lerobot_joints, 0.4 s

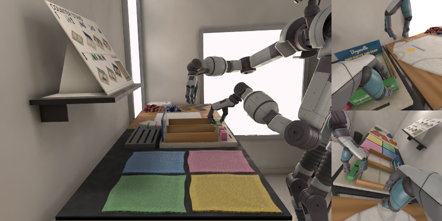R joints 64 61 -51 98 97 -66 -46, 664 -317 178, 0 0 -100, 34 94 0, 25, tips 21 35 153, 30 81 155, 6 81 155. L joints 36 12 -59 117 -7 -82 69, 522 -185 65, 11 -31 -95, -99 0 -11, 22, tips 22 -37 153, 30 -79 155, 5 -78 154. Torso joints 528. Base. Camera 724 1413 434, 7 -98 -18, -100 -6 -4
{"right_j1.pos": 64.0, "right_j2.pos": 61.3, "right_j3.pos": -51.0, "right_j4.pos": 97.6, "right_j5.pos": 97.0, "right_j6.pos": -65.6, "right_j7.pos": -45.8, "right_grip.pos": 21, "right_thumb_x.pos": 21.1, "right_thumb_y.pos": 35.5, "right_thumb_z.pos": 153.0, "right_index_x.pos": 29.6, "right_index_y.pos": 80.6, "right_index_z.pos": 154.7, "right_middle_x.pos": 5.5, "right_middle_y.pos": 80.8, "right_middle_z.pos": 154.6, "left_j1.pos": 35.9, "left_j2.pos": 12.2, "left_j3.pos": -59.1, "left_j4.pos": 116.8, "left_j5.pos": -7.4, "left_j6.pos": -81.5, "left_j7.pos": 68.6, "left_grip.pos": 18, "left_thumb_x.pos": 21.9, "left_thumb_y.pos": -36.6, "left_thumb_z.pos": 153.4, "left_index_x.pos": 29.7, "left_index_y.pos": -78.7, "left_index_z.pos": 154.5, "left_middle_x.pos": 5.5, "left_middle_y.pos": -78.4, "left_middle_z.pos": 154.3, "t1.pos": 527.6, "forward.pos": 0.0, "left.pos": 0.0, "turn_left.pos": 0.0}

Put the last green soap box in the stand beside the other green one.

{"right_j1.pos": 64.0, "right_j2.pos": 61.3, "right_j3.pos": -51.0, "right_j4.pos": 97.5, "right_j5.pos": 97.0, "right_j6.pos": -65.7, "right_j7.pos": -45.8, "right_grip.pos": 21, "right_thumb_x.pos": 21.3, "right_thumb_y.pos": 35.5, "right_thumb_z.pos": 153.0, "right_index_x.pos": 29.6, "right_index_y.pos": 81.5, "right_index_z.pos": 154.8, "right_middle_x.pos": 5.6, "right_middle_y.pos": 80.9, "right_middle_z.pos": 154.6, "left_j1.pos": 35.8, "left_j2.pos": 12.2, "left_j3.pos": -59.1, "left_j4.pos": 116.6, "left_j5.pos": -7.5, "left_j6.pos": -81.4, "left_j7.pos": 68.6, "left_grip.pos": 20, "left_thumb_x.pos": 22.1, "left_thumb_y.pos": -35.7, "left_thumb_z.pos": 153.4, "left_index_x.pos": 29.7, "left_index_y.pos": -80.1, "left_index_z.pos": 154.7, "left_middle_x.pos": 5.5, "left_middle_y.pos": -79.5, "left_middle_z.pos": 154.4, "t1.pos": 527.4, "forward.pos": 0.0, "left.pos": 0.2, "turn_left.pos": 0.0}
